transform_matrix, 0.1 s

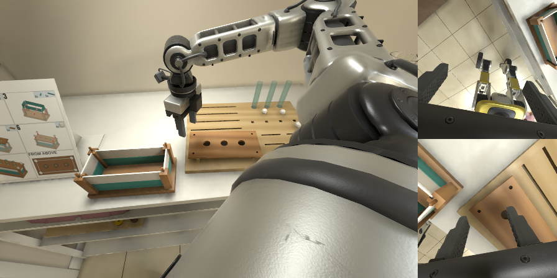R 381 -295 987, 0 0 -100, 28 -96 0, 56. L 365 171 1254, 0 0 -100, 0 -100 0, 110. Base. Head -49 48. Camera 91 -60 1336, 44 -51 -74, -76 -65 0
right matrix: 0.961 0.275 0.004 0.381 0.275 -0.961 0.002 -0.295 0.005 -0.001 -1.000 0.987; gripper: 0.056
left matrix: 1.000 0.002 0.000 0.365 0.002 -1.000 -0.001 0.171 0.000 0.001 -1.000 1.254; gripper: 0.110
base: 0.000 0.000 0.000
head: -0.858 0.839

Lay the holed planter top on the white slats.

right matrix: 0.879 0.476 -0.003 0.353 0.476 -0.879 -0.004 -0.350 -0.004 0.002 -1.000 0.981; gripper: 0.058
